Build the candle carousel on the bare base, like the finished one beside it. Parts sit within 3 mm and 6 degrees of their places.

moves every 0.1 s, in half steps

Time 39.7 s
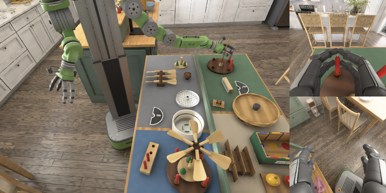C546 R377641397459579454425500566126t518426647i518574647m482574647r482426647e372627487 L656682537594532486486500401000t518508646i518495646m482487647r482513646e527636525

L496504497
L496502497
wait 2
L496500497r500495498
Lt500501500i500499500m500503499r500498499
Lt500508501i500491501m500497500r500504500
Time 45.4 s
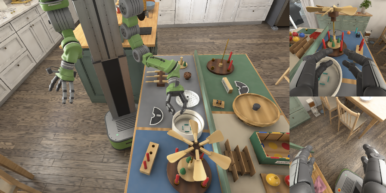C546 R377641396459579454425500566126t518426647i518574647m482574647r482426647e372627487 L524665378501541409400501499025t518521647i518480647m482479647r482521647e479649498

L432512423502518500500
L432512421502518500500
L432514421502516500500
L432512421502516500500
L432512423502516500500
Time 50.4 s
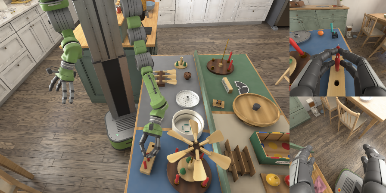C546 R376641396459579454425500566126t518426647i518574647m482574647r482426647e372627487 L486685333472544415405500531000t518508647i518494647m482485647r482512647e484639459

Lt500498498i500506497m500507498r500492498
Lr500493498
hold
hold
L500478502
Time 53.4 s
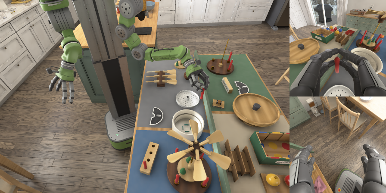C546 R377641396459579454425500566126t518426647i518574647m482574647r482426647e372627487 L570661420540539417410500456000t518508646i518495646m482486647r482512647e477649506

L557500589502484500500
L557500589502482500500
L557500589502482500500
L557500589502484500500i500504498
L557498589502484500500
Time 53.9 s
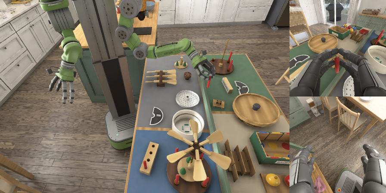C546 R377641396459579454425500566126t518426647i518574647m482574647r482426647e372627487 L586661446552541425418500443000t518508646i518495646m482486647r482512647e478649507

L557500589502482498500
L555502591502480498500
L553500592502480500500
L548500595502478502500
L544502597502476500500
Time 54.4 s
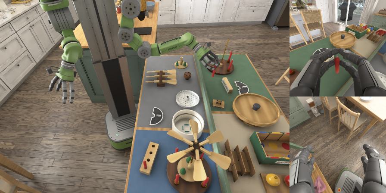C546 R377641397459579454425500566126t518426647i518574647m482574647r482426647e372627487 L601662472565542436430500429000t518508646i518495646m482486647r482512647e484648509

L539504598502472500500
L535504597500470500500
L535504597500470500500
L535506599502470500500
L535506599502470500500
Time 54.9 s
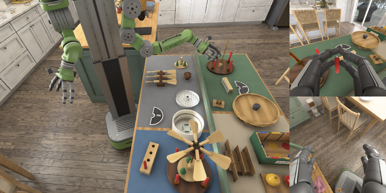C546 R377641397459579454425500566126t518426647i518574647m482574647r482426647e372627487 L612664500579543456451500413000t518508646i518495646m482485647r482512647e487648512

L534506595502470500500t500498499
L533512588502472502500
L528520575502476500500
L515534546502486500500
L503546515502494500500
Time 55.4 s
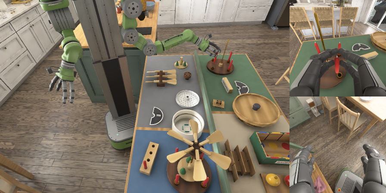C546 R377641397459579454425500566126t518426647i518574647m482574647r482426647e372627487 L619670519585544472468500405000t518508646i518495646m482485647r482512647e491648515

L498536502
L496520497
L498508498i500503499
L498504500
hold
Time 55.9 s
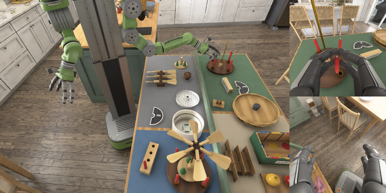C546 R377641397459579454425500566126t518426647i518574647m482574647r482426647e372627487 L619675519586544473469501405000t518508646i518495646m482485647r482512647e491649515

hold
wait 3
L497498495
hold
hold
hold
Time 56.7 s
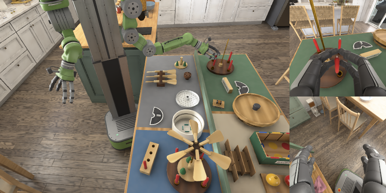C546 R377641397459579454425500566126t518426647i518574647m482574647r482426647e372627487 L619675518586544473469501405000t518508646i518495646m482485647r482512647e491649515

L498476500i500504498
L496456499
L492462490
L490482480
L491514484
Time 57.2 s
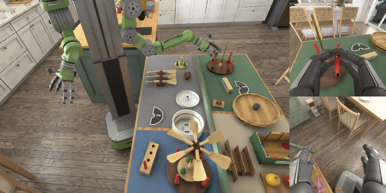C546 R377641397459579454425500566126t518426647i518574647m482574647r482426647e372627487 L618668516586544473469501405000t518508646i518495646m482485647r482512647e490648514

L495534495500500500500
L498532500
L500518502
L498508502
L498502502
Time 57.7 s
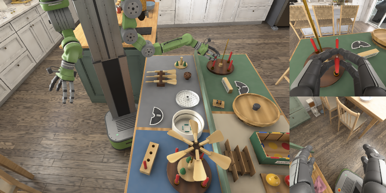C546 R377641397459579454425500566126t518426647i518574647m482574647r482426647e372627487 L617675515586544473469501405000t518508646i518495646m482485647r482512647e489649514

hold
hold
hold
L498506502
L497514504502500500500
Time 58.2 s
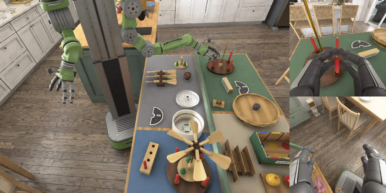C546 R377641397459579454425500566126t518426647i518574647m482574647r482426647e372627487 L617676515585544473469501405000t518508646i518495646m482485647r482512647e489649514

L497518504
L498518502
L498516500
L498514500
L498510500
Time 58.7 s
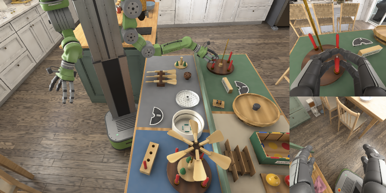C546 R377641397459579454425500566126t518426647i518574647m482574647r482426647e372627487 L617681516585545473469502405000t518508646i518495646m482485647r482512647e489650514

L498506502
L498502502
L498502500
L498500500
hold
hold
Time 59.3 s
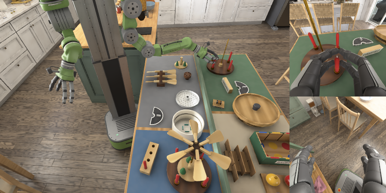C546 R377641397459579454425500566126t518426647i518574647m482574647r482426647e372627487 L617682516585544473469502405000t518508646i518495646m482485647r482511647e489650514

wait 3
L500500500
hold
hold
Li500503499
hold
hold
Lt500502499i500498499m500504498r500497498
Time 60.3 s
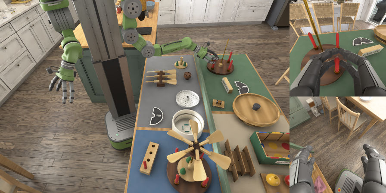C546 R377641397459579454425500566126t518426647i518574647m482574647r482426647e372627487 L617682516585545473469502405000t518508646i518495646m482485647r482511647e489650514

Lt500508500i500490500m500498499r500504499
Lt500512501i500484501m500494500r500509500
Lt500510501m500494500r500509500
hold
L498498502i500497500
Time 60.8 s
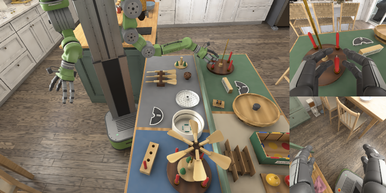C546 R377641397459579454425500566126t518426647i518574647m482574647r482426647e372627487 L617683516585545473469502405025t518521647i518480647m482480646r482521646e489650514

Lr500501500
L498494502
L494474501
L487450502
L483434494500504500500e488496498
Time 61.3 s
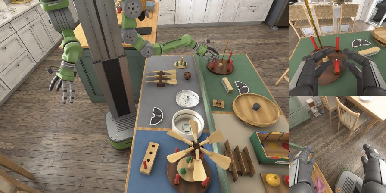C546 R377641397459579454425500566126t518426647i518574647m482574647r482426647e372627487 L616676516585545473469502405026t518521647i518479647m482479646r482521646e488650514

L478434479498508500500e488498498
L472452447498518500500e485500493
L466474418498528498500
L465486403498532498500
L463488401498532498500
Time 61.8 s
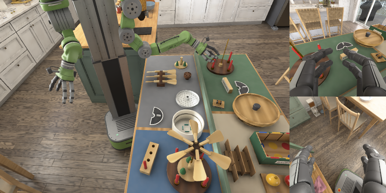C546 R377641397459579454425500566126t518426647i518574647m482574647r482426647e372627487 L607666496578543455450501413026t518521647i518479647m482479646r482521646e484650512

L463488401498534500500
L463486401498534500500
L463486401498534498500
L463488403498534498500
L461488402498532500500
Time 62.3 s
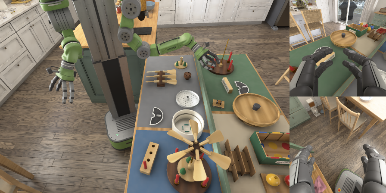C546 R377641397459579454425500566126t518426647i518574647m482574647r482426647e372627487 L597663468562542434426501432026t518521647i518479647m482479646r482521646e482649510

L459488400498530500500
L456492403498528500500
L452494406500524500500
L445496407502520500500
L441498408502516500500
